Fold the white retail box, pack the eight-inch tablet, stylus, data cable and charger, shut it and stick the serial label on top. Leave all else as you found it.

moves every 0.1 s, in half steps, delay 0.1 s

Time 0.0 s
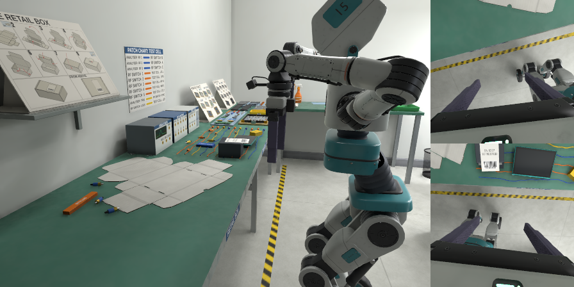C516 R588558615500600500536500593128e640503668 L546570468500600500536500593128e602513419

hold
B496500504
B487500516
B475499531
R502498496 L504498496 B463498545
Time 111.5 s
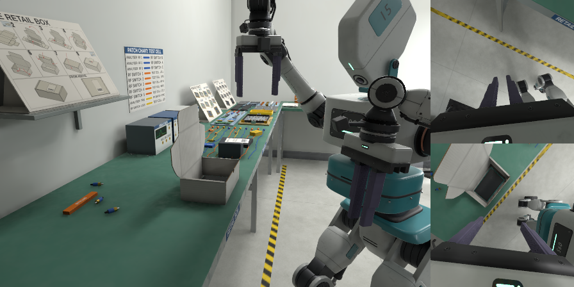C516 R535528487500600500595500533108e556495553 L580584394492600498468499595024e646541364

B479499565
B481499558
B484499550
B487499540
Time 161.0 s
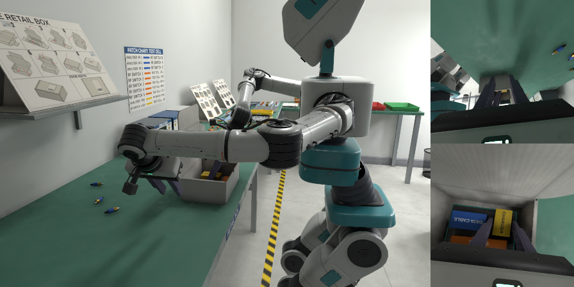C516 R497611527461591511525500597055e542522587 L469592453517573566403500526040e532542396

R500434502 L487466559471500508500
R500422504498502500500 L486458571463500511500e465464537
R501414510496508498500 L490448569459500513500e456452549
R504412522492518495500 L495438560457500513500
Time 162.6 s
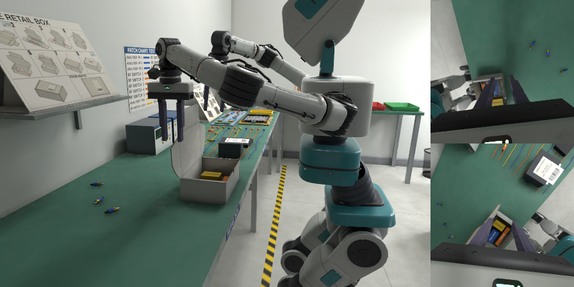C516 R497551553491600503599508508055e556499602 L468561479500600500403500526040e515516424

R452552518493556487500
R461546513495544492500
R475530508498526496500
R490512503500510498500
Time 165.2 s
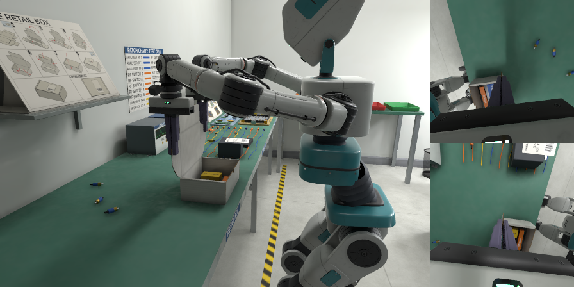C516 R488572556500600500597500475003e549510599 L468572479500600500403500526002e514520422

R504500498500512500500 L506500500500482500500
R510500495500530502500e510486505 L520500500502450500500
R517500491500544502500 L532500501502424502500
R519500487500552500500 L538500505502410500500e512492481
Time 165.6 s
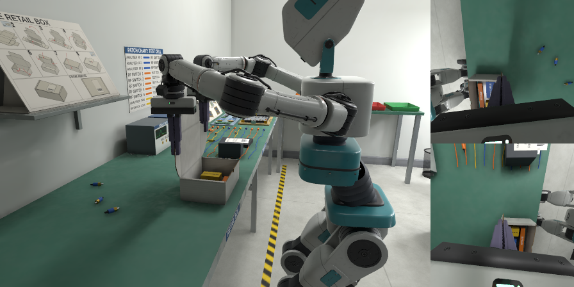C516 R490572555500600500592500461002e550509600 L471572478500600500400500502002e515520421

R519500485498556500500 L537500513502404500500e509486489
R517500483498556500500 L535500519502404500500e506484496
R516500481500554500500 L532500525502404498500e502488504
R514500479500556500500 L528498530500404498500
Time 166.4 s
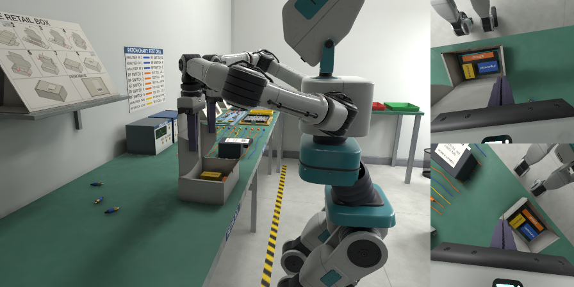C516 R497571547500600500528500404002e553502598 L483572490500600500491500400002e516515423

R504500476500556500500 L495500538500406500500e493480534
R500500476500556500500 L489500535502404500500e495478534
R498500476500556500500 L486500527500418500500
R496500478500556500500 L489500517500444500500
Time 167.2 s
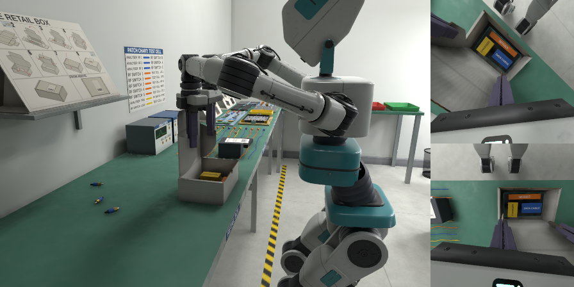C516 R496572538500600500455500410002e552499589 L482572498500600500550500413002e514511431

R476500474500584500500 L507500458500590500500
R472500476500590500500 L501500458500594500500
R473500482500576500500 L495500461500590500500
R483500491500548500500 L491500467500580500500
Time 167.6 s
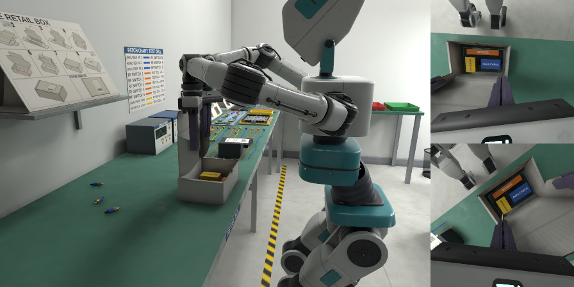C516 R491571533500600500412500452002e550498580 L483572489500600500485500401002e516514423

R498500498500506502500 L492500477500558502500
R514500505500464502500 L497500490500528502500
R523500514500434500500 L500500498500508500500
R526500522500416500500
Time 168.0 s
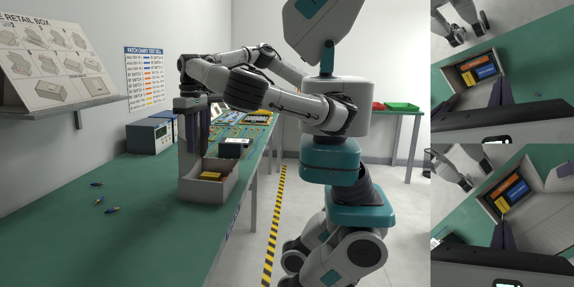C516 R492572533500600500415500447002e550497579 L482572485500600500452500412002e517517419

R526500530500408500500
R521500534500406500500
R515500535500414498500
R509500533500426498500e507508533
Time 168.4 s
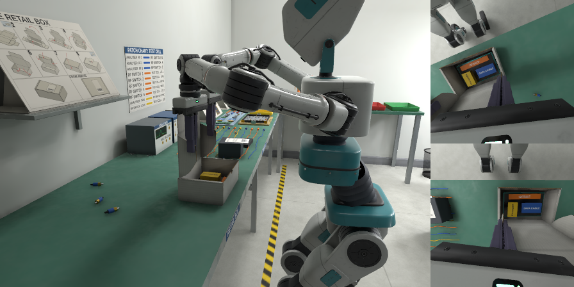C516 R497572540499600500468500405002e552498590 L482572485500600500452500412002e517517419

R506500525500448500500
R503500512500476500500
hold
hold
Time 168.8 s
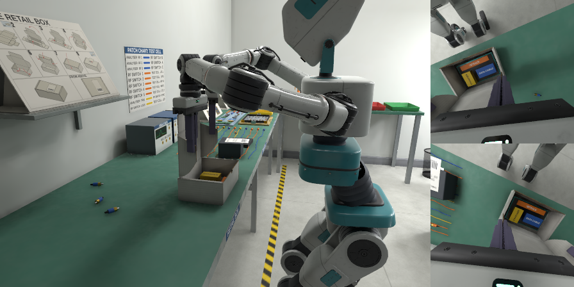C516 R498572544499600500499500400002e553499595 L482572485500600500452500412002e517517419

R500500500500502498538 L500500500500500500540
L500500500500500500540
L500500500500502500540
R502500500500500500500 L500500500500502500540
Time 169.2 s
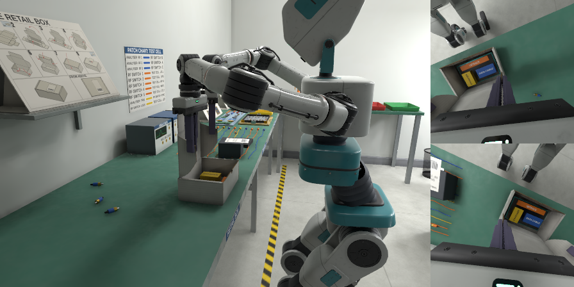C516 R498572544500600500498500400002e553500595 L482572485500600500452500412016e517517419

L500500500500500500540
R500500500 L500500500500500500528
hold
hold
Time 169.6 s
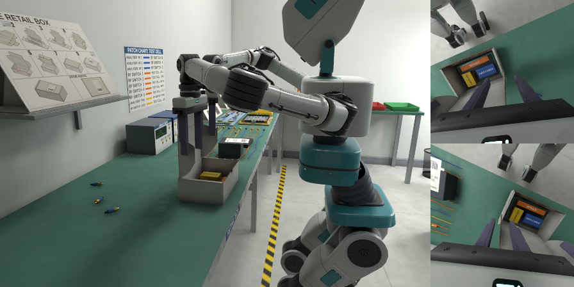C516 R498572544500600500498500400040e553500595 L482572485500600500451500413070e517517420

R500494500 L500494500
R500468500 L500468500500498500500
R500440500498496502500 L498440498502496500500
R500434504493480507500 L493436489504484498500e510472501
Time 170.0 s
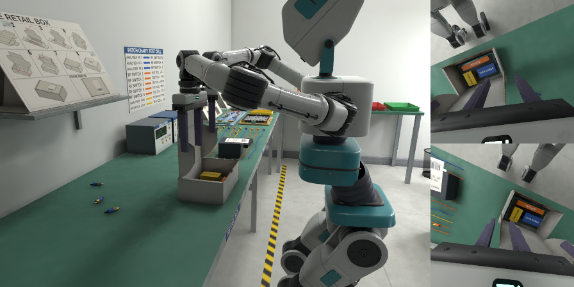C516 R498565544499600499500499400040e554497595 L482565485500600500453500412070e517515420

R497442508489462515500 L485448481504470496500
R495460514484444525500 L476468472507454493500
R495474514480430530500 L469486465509444491500
R495482516478424530500 L467494459509438491500
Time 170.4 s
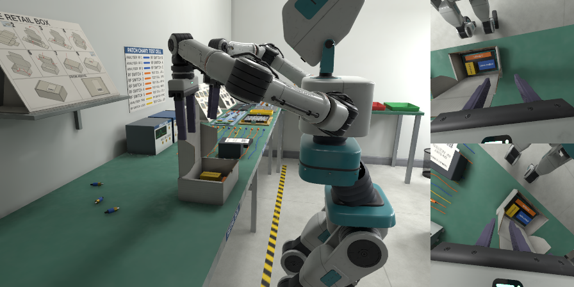C516 R497556546487598488532492406040e559496603 L478557480503600505477506403070e519512419

R495482516477424532500 L469496459509438493500
R495482516475424532500 L471494464509444493500
R493482513475426532500e523558558 L474494470509452493500
R485482509469434534500 L483498481504468496500
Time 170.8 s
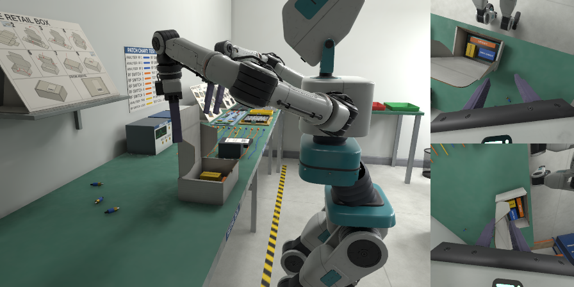C516 R496552549480589460580492441040e565507621 L472556472505599514522513403070e521514415

R478480502461446533500 L491500489502484498500
R467480491451468530500
R456482474446486524500
R458486452459496515500 L500500500
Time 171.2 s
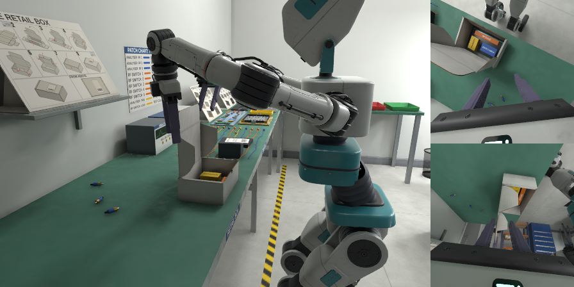C516 R490548548479566428596500471040e568522630 L470556470505598517533514407070e522515413

R463492433477500508500
R468496417
R472500418
R479500432
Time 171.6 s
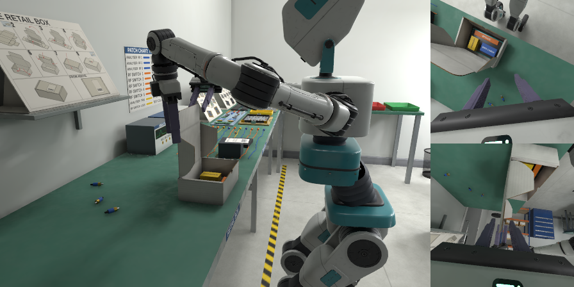C516 R482546533477553419596500472040e562530626 L470556470505598517532514406070e522514413

R486498453e478490474
R492498475e491490487
hold
R500502500
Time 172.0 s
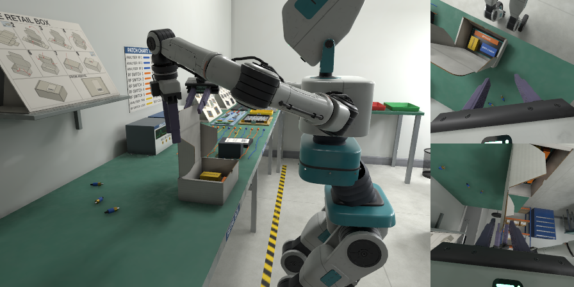C516 R480546524476554419596500472040e556528620 L470556470505598517532514406070e522514413

hold
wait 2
R500500500498500500460
hold
hold
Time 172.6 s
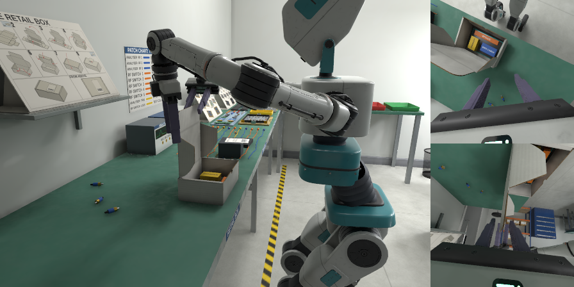C516 R480546524476553418596500472037e556528620 L470556470505598517532514406070e522514413

hold
hold
hold
R506500498505500512500
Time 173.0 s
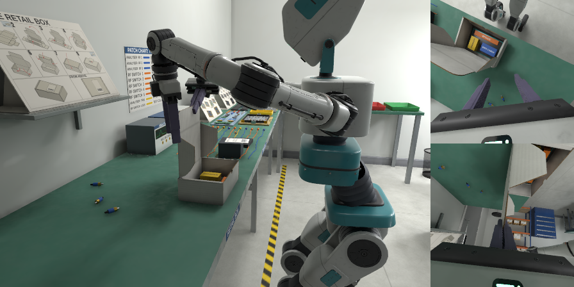C516 R480546524476553418596500472002e556528620 L470556470505598517532514406070e522514413

R514502495511500535500
R521508494518500554500
R525512494523500564500
R523514494521500564500
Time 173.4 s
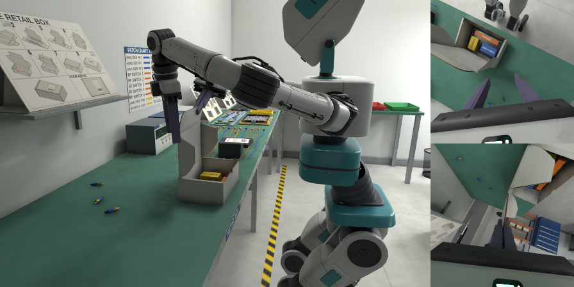C516 R483547523460550423591530473002e561528625 L470556470505598517532514406070e522514413

R516516495518500554500e534476523 L498502504500498498500
R512514495515500543500e525470512 L498504506498496496500
R512516497513498539500 L497506508498496494500
R512518495515498539500e507538515 L497508512499494492500
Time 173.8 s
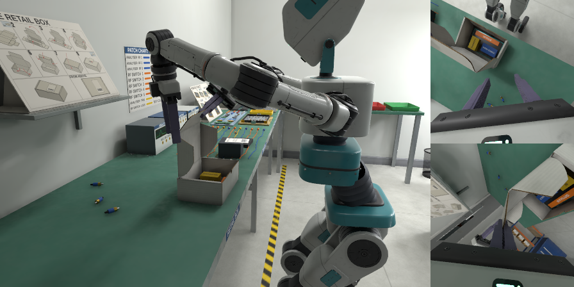C516 R488549522442540429572566478002e569522631 L470556470507598517534513407070e521514414

R512520495515498541500e499584514 L495510516499492488500
R508520497513498543500e499604510 L494510520499490486500
R504520498515498543500e504604504 L494512520497488484500e485494535
R504520498514498545500e510598499 L496514520497488484500e481498537
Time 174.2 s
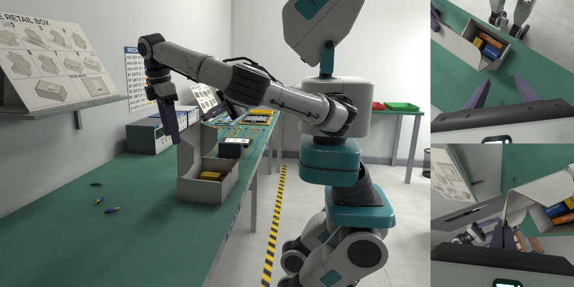C516 R490552521431526432547587486002e570537634 L469558474515597517542509410070e518515420

R504520498514498545500e516594495 L496514524499488484500e481504537
R504520496514498545500e525618484 L496518522499490488500
R500518496513498539500e534636471 L500518520499494492500
R496514502511500535500e544638457 L505518516
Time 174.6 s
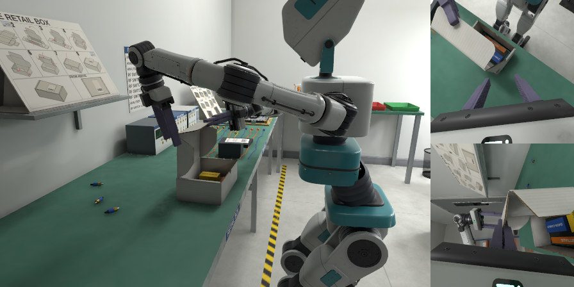C516 R492557520426507433513599497002e576568631 L468562479525595517550503413070e513515428

R496514502509502535500e548622452 L505518516500498498500
R498516502509502537500e550602452 L505520518500498498500
R498518502513502541500e552588450 L508530527
R496518504513502543500e548570456 L513538533
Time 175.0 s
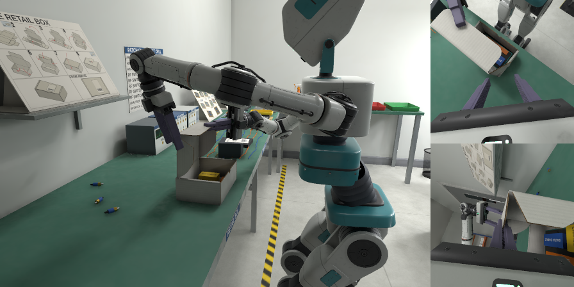C516 R492560520426494433490599503002e583585624 L469566483526595517551502414070e513516429

R498508504506502523500e526540472 L514534529
R500494502497502492500e503518482 L508524521
R500478500487502461500e480506480 L503512510
R498470500479500440500e453492480
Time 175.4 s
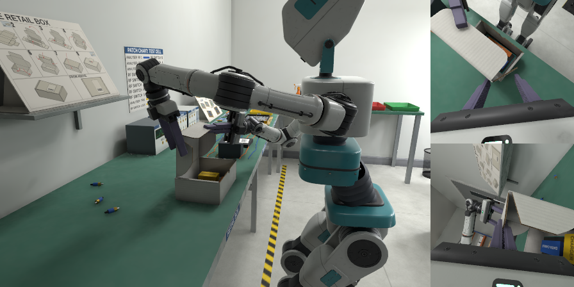C516 R491561521426492433484599505002e589594618 L471573488526595517551502414070e512519429

R496466500476500428500 L500502500
R494466500476500428500
R494474500481500440500 L500500500
R496482502485502457500
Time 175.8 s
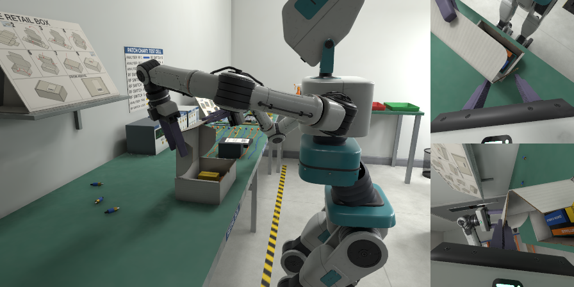C516 R491554521430521432538592489002e575588614 L471573489526595517551502414070e512519429

R498490500492502477500
hold
hold
R500500500500500502523
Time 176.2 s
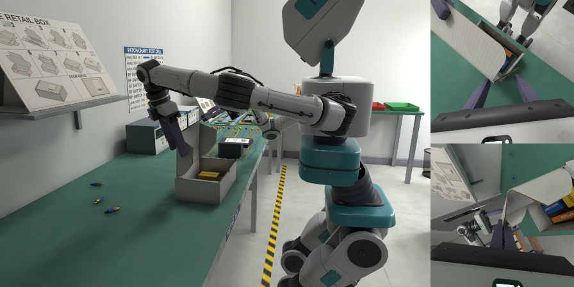C516 R490552521433528431551585485002e568583613 L471573488526595517551502414070e512519429

hold
hold
hold
hold
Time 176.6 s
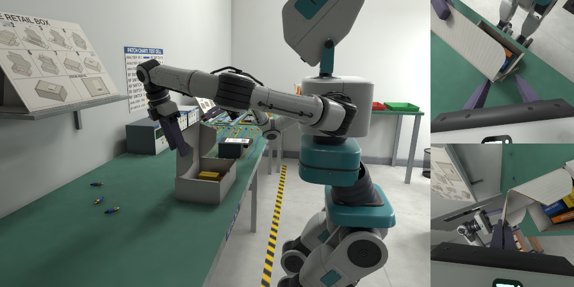C516 R490552521433528431551585485008e568583613 L471573488526595517551502414070e512519429

hold
R502502506500500498500
R510498529500502496500
R522496556501504492500
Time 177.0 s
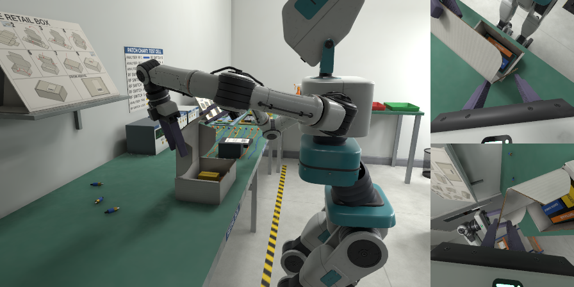C516 R491552522433528431552584485025e568583613 L471573488526595517551502414070e512519429

R532494577499504488500
R535494585499504486500
R533500585499504482500
R530512581502508476500
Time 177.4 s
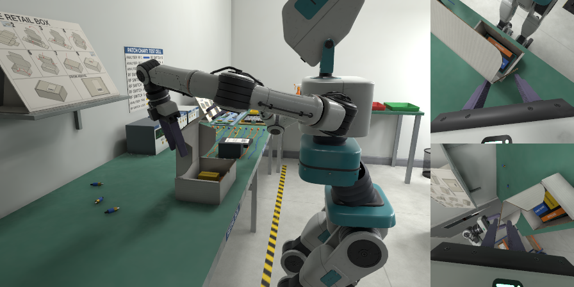C516 R498551541434536434560578482025e579578627 L471573488526595517551502414070e512519429

R521534568503514464500
R508556549506516454500
R490572529508516452500
R477578512507514456500
